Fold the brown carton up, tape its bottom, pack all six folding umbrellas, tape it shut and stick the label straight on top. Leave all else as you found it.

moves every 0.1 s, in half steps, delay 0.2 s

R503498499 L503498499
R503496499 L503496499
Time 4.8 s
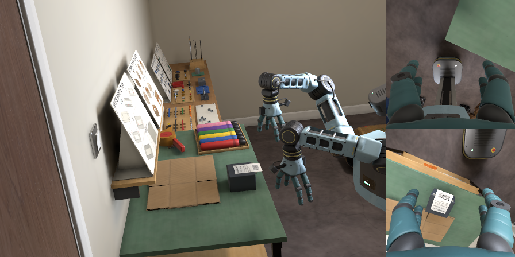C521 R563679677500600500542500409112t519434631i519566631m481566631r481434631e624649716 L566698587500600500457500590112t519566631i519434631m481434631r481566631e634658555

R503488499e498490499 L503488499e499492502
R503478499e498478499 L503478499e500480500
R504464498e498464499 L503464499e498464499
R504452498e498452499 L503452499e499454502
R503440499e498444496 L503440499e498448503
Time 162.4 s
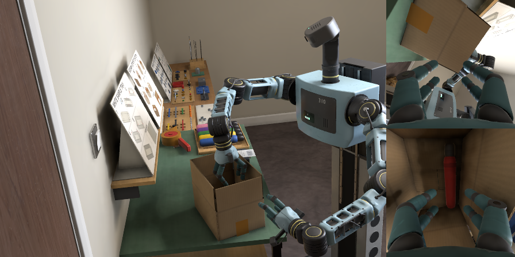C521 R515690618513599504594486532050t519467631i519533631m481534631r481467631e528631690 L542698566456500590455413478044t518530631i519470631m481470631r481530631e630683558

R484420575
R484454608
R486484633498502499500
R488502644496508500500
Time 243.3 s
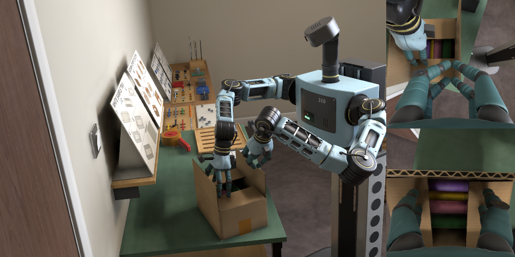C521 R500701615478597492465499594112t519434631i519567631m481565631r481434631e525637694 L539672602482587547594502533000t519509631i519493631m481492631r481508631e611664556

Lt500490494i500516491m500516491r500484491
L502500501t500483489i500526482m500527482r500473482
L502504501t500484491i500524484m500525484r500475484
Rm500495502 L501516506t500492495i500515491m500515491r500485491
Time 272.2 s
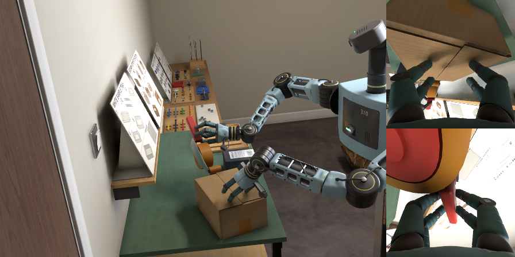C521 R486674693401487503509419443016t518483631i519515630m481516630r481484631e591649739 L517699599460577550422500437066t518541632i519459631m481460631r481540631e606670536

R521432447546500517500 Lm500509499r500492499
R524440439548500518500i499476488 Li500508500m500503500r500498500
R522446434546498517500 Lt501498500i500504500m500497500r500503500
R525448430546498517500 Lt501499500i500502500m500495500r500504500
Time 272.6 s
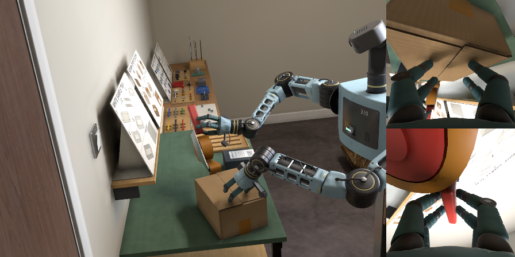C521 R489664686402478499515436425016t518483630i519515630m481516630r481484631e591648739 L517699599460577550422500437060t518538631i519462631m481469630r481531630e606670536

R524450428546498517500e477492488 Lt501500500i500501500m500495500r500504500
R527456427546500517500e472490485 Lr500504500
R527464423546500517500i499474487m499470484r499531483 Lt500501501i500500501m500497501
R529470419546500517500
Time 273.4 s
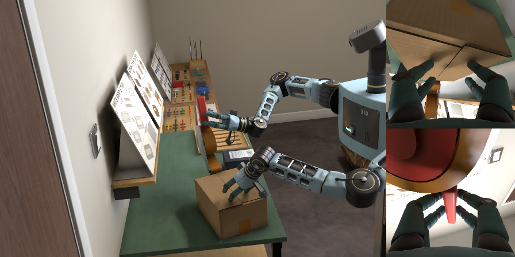C521 R497651662408465483523486404016t519485630i519517630m481516630r481484630e584646734 L517699599460577550422500437060t518538631i519462631m481462631r481538631e606670536

R530498415535500512500e455492462 Lt501502500
R530500415525500509500e449492457
R530500415517500506500i499471485m499469483e450492448
R530502415513500506500e448496444
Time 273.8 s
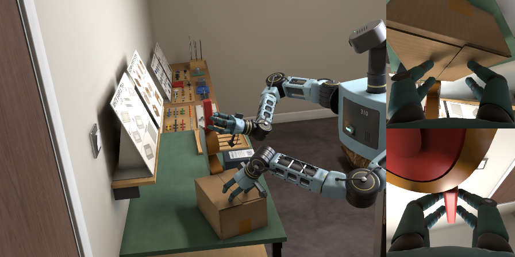C521 R502650649411463475524509403016t519485630i519517631m481517630r481485630e577645728 L517699599460577550422500437060t518538631i519462630m481461631r481538631e606670536

R531502413511498505500e450498440
R531502413512498503500e454498438
R526502429511498502500e463500446
R517502454e477500465
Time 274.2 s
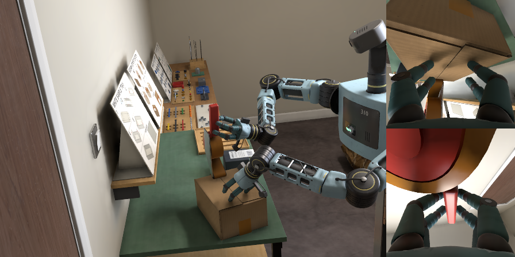C521 R507650635412462472523517404016t518485630i519517631m481517630r481485630e569645719 L517699599460577550422500437060t518538631i519462630m481461631r481538631e606670536

Re491500485
hold
R503502499500500500500
hold
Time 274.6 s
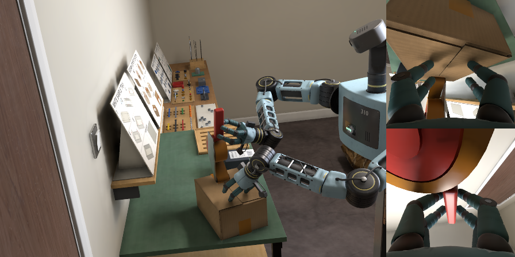C521 R509650628412462470523521405016t518485630i519517631m481517630r481485630e566645715 L517699599460577550422500437060t518538631i519462630m481461631r481538631e606670536

hold
L508462495503500502500
L517420492507502504500
Ri499471485m499468483r499529484 L537384483513504510500e517472454
L557378477519508514500t500501500i500499501m500499500r500502501
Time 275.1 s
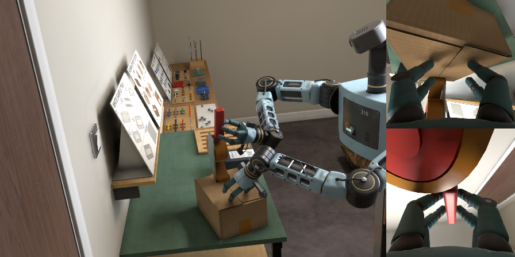C521 R509650627412462470523521405016t518485630i519517631m481517630r481485630e566645715 L518694599459576551422500437062t519539631i519461631m481461631r481538631e606669534

L571380469524510518500
L577382468527512517500i500499500
L577384468527512517500
R502500497t501519491i499471485m499468482r499529484 L578384469527512517500
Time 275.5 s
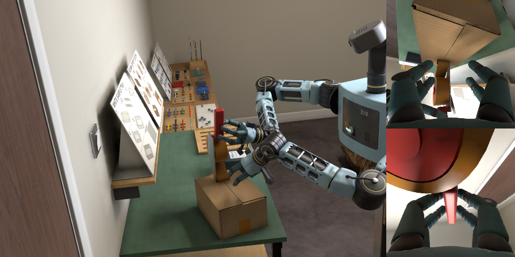C521 R509650627412462470523521405016t518485630i519517631m481517631r481485630e566645715 L527675595455566560420500440064t519540631i519460631m481461631r481540631e613667524

R507500478500500500500 L578384469529512518500
R513502454 L578384469529512518500
R520502430503500499500 L577384468529512518500
R528502418504500500500e464504426 L572388472524512518500
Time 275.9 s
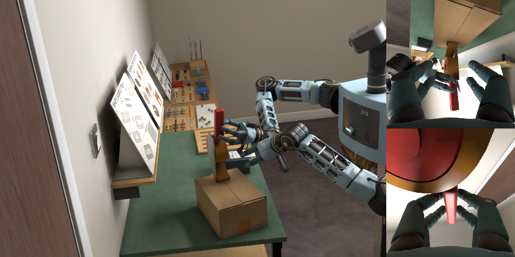C521 R510650625412462470523521405016t519485630i519517631m481517630r481485630e565645712 L540655590453551572417500445064t519540631i519460631m481460631r481540632e621667516

R531502413e465502419 L549414493511510509500
R532502414504500500500e470502413 L524442522496508500500
R532502414e474504413 L501466543483506489500
R531502416503498502500e480508415 L493476552477506488500
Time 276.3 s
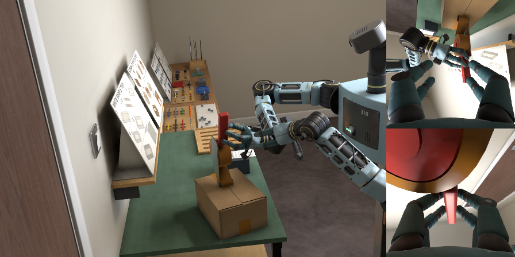C521 R514650612413462469523524406016t519485630i519517631m481517630r481485630e559645699 L548641587453541578414499449064t519540631i519460631m481460631r481540632e624665513

R533502417503498502500e486512413 L490478553475504487500
R534502415504498500500e490512414 L492478551475504487500
R535502413504500500500e494510416 L492478551475504487500
R533502412e499510412 L490478553475504487500
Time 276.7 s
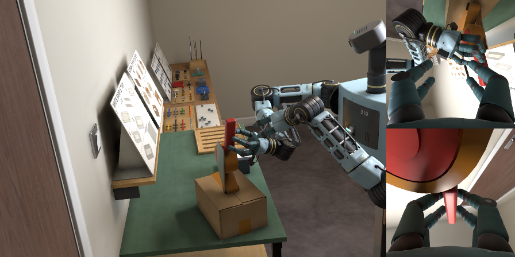C521 R519651597413462468523526406016t519485630i519517631m481517630r481485630e556647685 L547637596460555573412500452064t519540631i519460631m481460631r481540632e614656519

R532502414504500500500 L490478553474504489500
R533502412506498501500 L490480553472504487500
R539504404522498507500 L490480553472504487500
R541506393539496513500e515490420 L490480553474504489500
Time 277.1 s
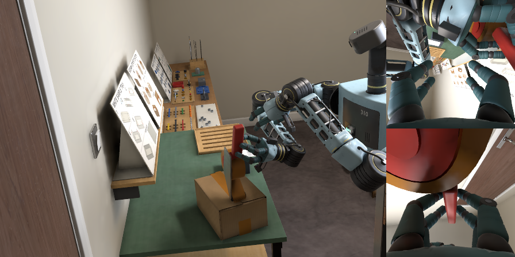C521 R523651584413462468522529407016t519485630i519517631m481517630r481485630e556648671 L545634604466567566411500454064t519540631i519460631m481460631r481540632e606645527

R542514387555496518500e519476417 L490478553474502489500
R543520386563494520500i499469484m499468482r499529484 L489486552477500488500
R542536392569494522500 L481526542482486491500
R540550398572494521500 L469574530488470493500e490510520
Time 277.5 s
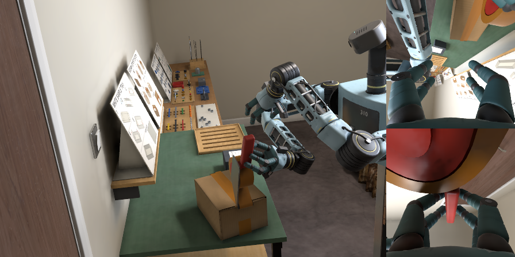C521 R530654564417465457520553418015t519487629i519518631m481517631r481485630e559646657 L543631613474579555410500457064t519540631i519460631m481460631r481540632e600634539

R537568403572496521500 L461612518493456496500e495536497
R534580408573496519500 L455628512495450497500e497544493
R531594416573496519500t500516493i499468483m499467481r499528485 L455632512497450498500
R529600426573496519500e532532452 L454632514497450498500
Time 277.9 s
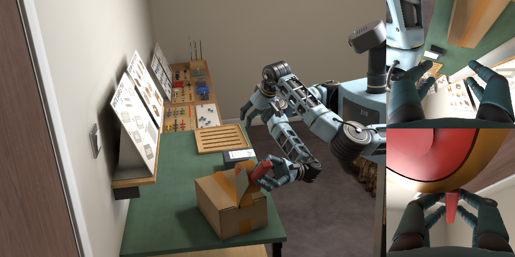C521 R536662549421473445514579441015t519487629i519519631m481517631r481485630e565645645 L538643617469583545418501443064t519540631i519460631m481460631r481540632e598637542

R525606438568498519500e532562461 L454632516497450498500
R522606450565498517500e529578473 L454632516498450496500
R515596465557498514500e524574484 L453632515497450498500
R510578476546498513500e519558496 L454632514497450498500
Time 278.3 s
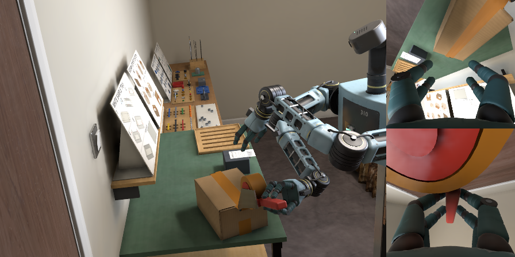C521 R540679536424488437505597475015t519487629i519519631m481517631r481485630e570654638 L529665618459585533437501422064t519540631i519460631m481460631r481540632e597644545

R505548489531498507500 L464634513497458498500
R504524498 L476630508498470499500
L488608504
L496580502499492502500
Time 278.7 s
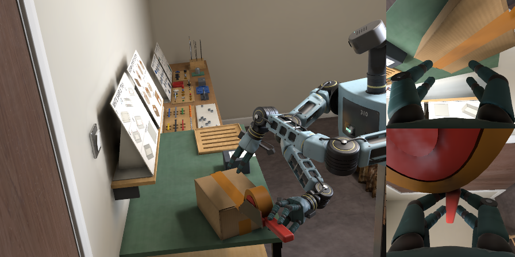C521 R542692531424499435500600498015t519487629i519519631m481517631r481485630e573661636 L522687620454587520460500408064t519540631i519460631m481460631r481540632e595651551

L502546501
R502496501503500502500 L503522502
hold
hold
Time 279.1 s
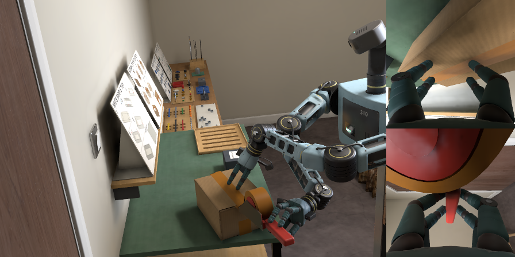C521 R542693531425500434500600500015t519487629i519519631m481517631r481485630e573661637 L520699620453587517465499406064t519540631i519460631m481460631r481540632e596656552

hold
hold
R501498503503500502500t499515494i500467482m500467480 Lt500499500i500499501
R500498504
hold
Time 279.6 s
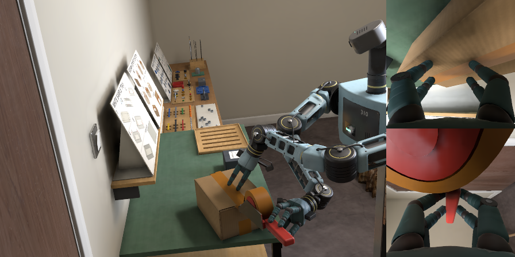C521 R542693531425500434499600500015t519487629i519519631m481517631r481485630e573661637 L520699620453587517465500406064t518541631i519460631m481460631r481540632e596656552

L502506501500500500500
hold
hold
R500504514498500503500
R500508526492500505500
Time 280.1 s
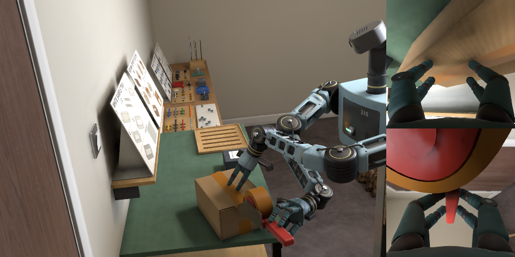C521 R542693532425500434499600501016t519487629i519519631m481517631r481485630e573661637 L520699620453587518465500406064t518540631i519460631m481460631r481540632e596656552

R498508534i500466481m500466480r500527486
R494502532
R494498525 Lt501499500
R494496520
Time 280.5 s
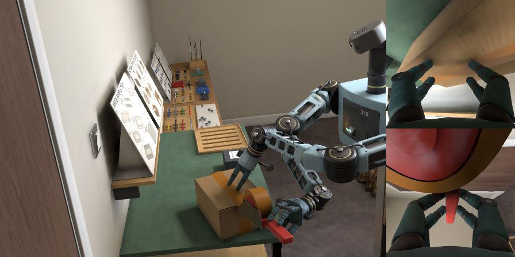C521 R541694536425496434498600497016t519487629i519519631m481517631r481485630e571662640 L520699620453587518465500406064t518540631i519460631m481460631r481540632e596656552

R495500516
R495506511
R496516510
R496526510 Lt501500500
